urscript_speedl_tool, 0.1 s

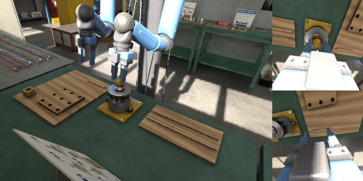R -231 349 781, -3 99 -14, -84 5 54, 60. L -58 353 629, -9 99 -14, -84 0 54, 37. Base. Camera 516, 3 55 83, 100 -5 0

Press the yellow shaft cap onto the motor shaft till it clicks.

speedl(in_tool([0.000, 0.000, 0.000, 0.00, 0.00, 0.00]), a=5) # right
rq_move(92) # right
speedl(in_tool([0.003, -0.047, -0.073, -0.04, 0.18, -0.01]), a=5) # left
rq_move(153) # left
set_base([0.000, 0.000, 0.00])
